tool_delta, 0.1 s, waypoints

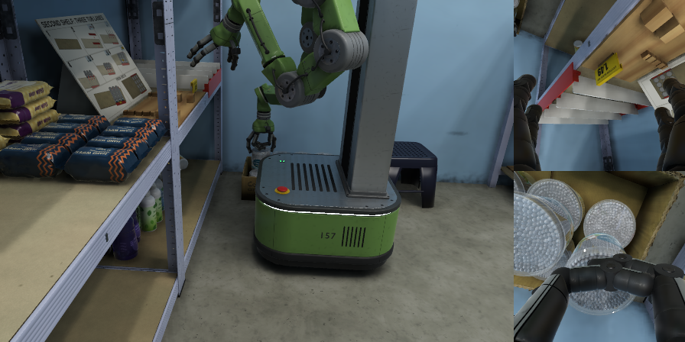R 42 635 1732, 0 100 0, -96 -1 -26, 0, tips 18 28 96, 18 -2 119, -18 49 147, -18 -49 147. L -140 207 1411, -43 78 46, -83 -13 -55, 126, tips 18 74 147, 18 -74 147, -18 -74 147, -18 74 147. Base. Camera 817, 1 39 92, 100 -3 0

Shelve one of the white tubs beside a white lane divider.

R489505385499499490500t500501507i500490491m500484500r500516500 L500500499500500500500i500500500m500501500r500501500 B499500500
